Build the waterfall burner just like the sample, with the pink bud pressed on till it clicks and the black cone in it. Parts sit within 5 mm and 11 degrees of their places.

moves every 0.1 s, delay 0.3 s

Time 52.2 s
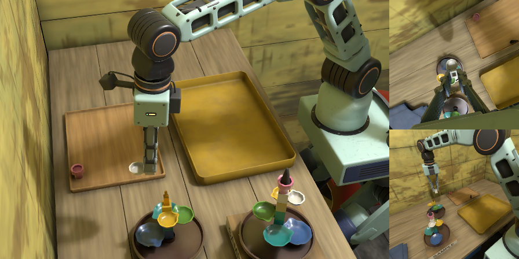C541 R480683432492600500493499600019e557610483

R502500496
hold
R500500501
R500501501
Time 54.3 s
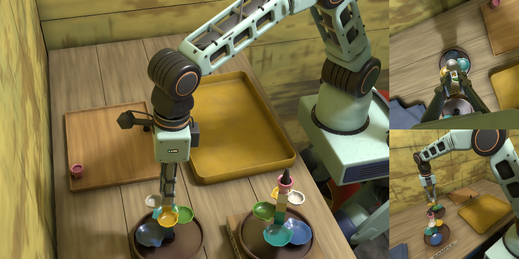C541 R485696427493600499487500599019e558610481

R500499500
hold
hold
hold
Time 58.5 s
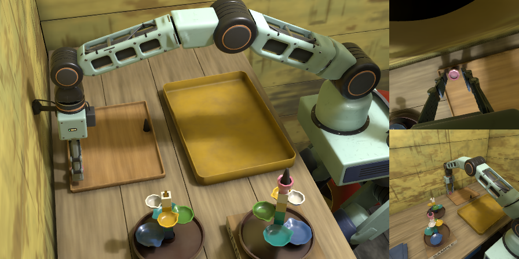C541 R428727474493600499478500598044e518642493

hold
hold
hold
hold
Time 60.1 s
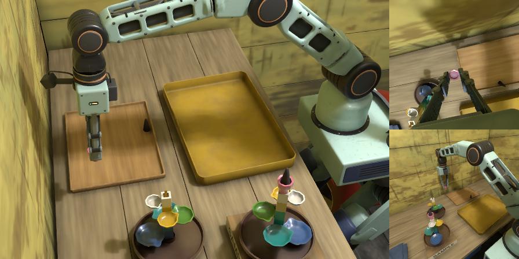C541 R446696459493600498473500596029e533624489

R541481464500495500500
R542485464500495499500
R540492465500496499500
R537496467500497499500
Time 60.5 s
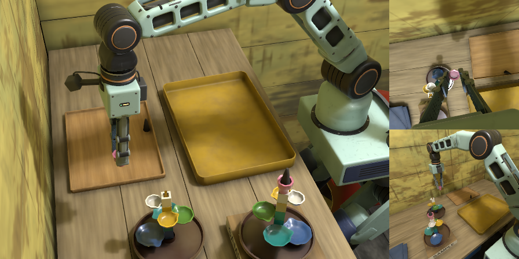C541 R463686444493600497465500594029e545615487

R530498474500498499500
R520500483
R510500492
R503500497
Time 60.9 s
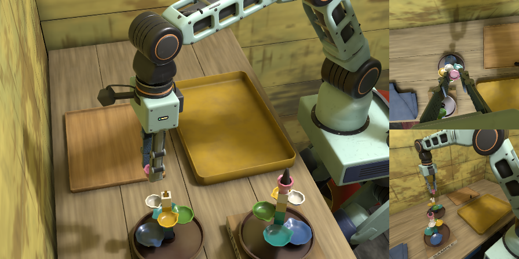C541 R481683428493600498460499592029e556610483

hold
R499500500500499500500
hold
hold
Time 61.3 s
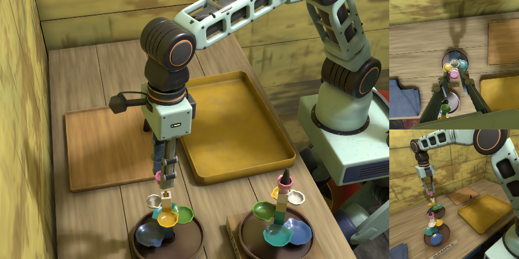C541 R484683426494600497460500592029e557610483

hold
R502503501
R503506501
R503507501
R501506500
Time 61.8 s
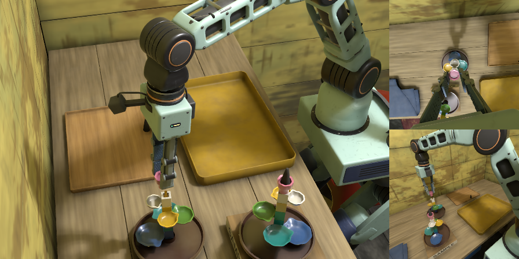C541 R484683426494600497459500591029e557610483

R500506500
R500506500
R500507500
R500507500
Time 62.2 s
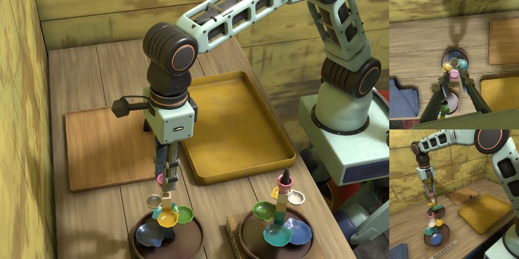C541 R485685427494600497459500591029e558609484

R500509500
R500511500
R500512500
R500514500
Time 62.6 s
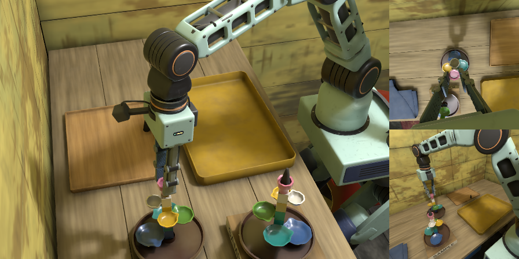C541 R485688426494600497459500591029e557609483

hold
hold
R500511500
hold
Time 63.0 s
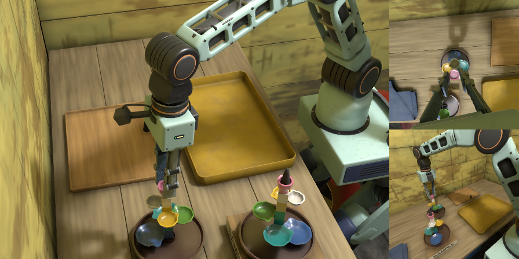C541 R485690426493600497459500591029e558609483

hold
R500505500
R500500500
R500499500
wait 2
R500498500500500500515
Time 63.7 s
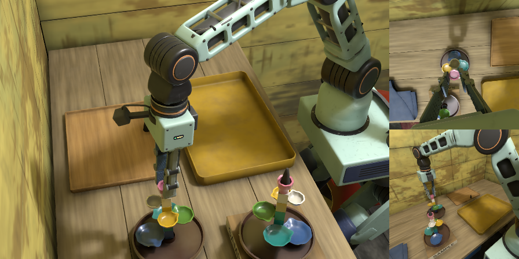C541 R485690426494600497459500591029e557610483

hold
hold
hold
hold
hold
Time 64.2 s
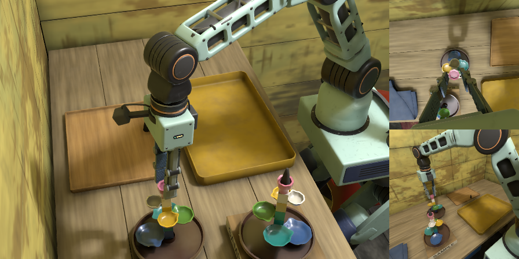C541 R485689426494600497459500591041e557610483

R500492502
R499483507
R496481521
R493486536500500500497
R491495545
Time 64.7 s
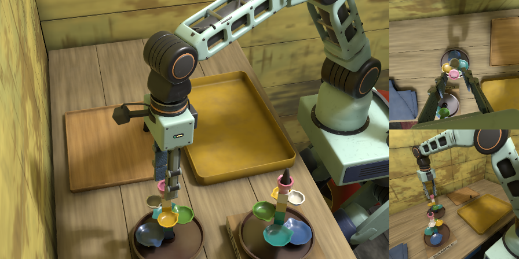C541 R485687427494600497459500591044e558609484

R490503549501500499496
R490510549
R490514550501500499500
R490516549501500499500
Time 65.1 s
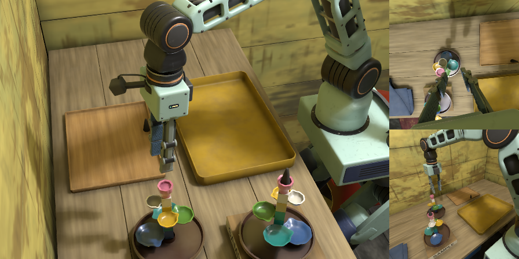C541 R481682443494600497459500591040e561605492

R490517548
R490517548501500499500
R491517549501500499497
R490518550501500499500
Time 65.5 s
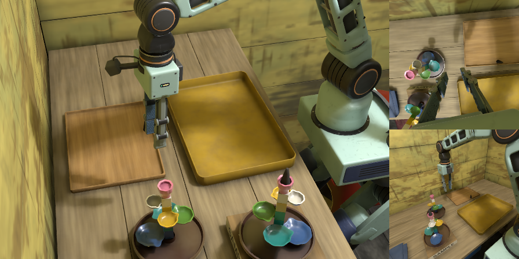C541 R477689465495600498459500591040e561603499

R490517548501500499495
R490517547
R490519548501500499500
R491522546501500499500
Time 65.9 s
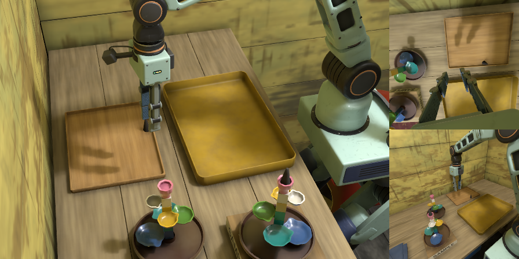C541 R473696486497600498459500591035e558604504

R492525543501500499500
R493530536501501499500e483509503
R494533528e482510501
R496529515501500500500e486507502
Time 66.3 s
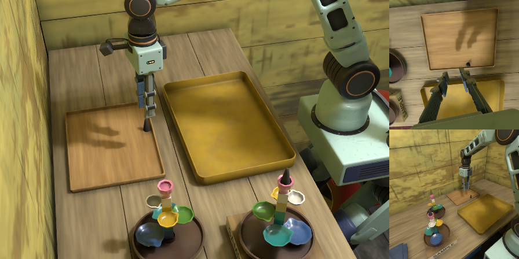C541 R469705506499600499459501591034e552606508

R499521507e492505501
R500510501
hold
R500499500
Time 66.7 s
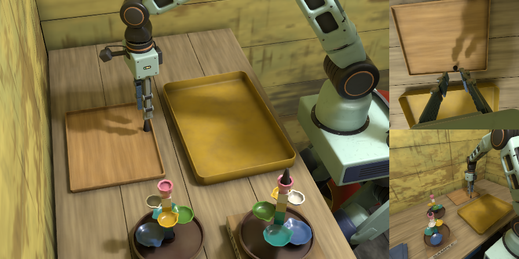C541 R467718517500600500459500591034e545610509

hold
R500502500
R500508501
R500516501
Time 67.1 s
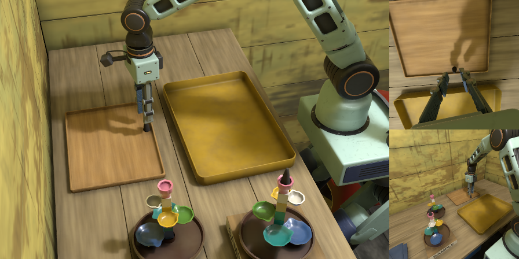C541 R467719517500600500459500591034e546610509

R500519500
R500518500
R500511500
hold
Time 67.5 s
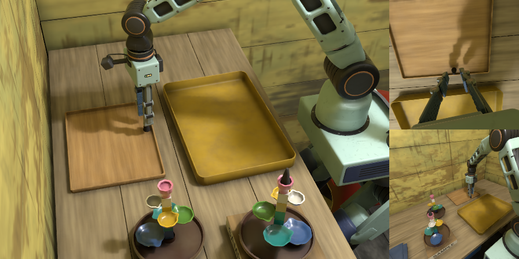C541 R467724517500600500459500591034e543612509

hold
hold
R500500500500500500476
hold
